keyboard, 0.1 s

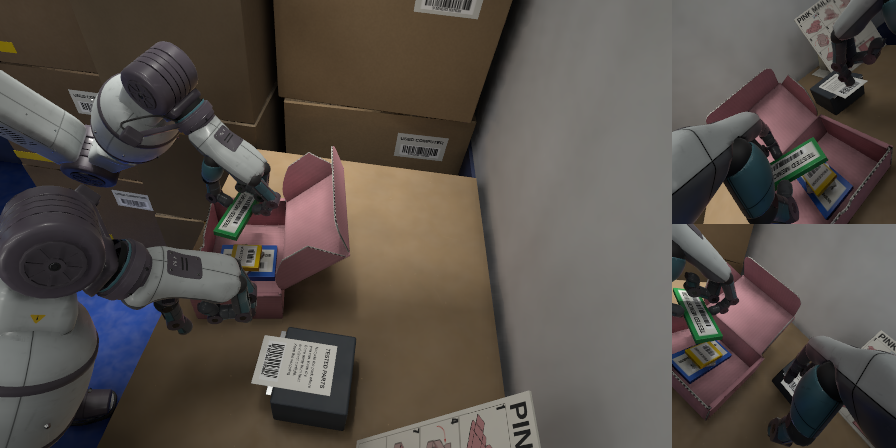R -143 534 300, -1 100 0, 97 1 24, 41, tips 21 16 153, 21 100 155, 9 55 93. L -138 550 532, 1 100 -1, -97 1 26, 22, tips 24 -29 133, 25 -86 135, 9 -56 79. Base. Camera 1415, 4 74 67, 100 -5 0

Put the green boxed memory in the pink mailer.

L> f12 s5 x15
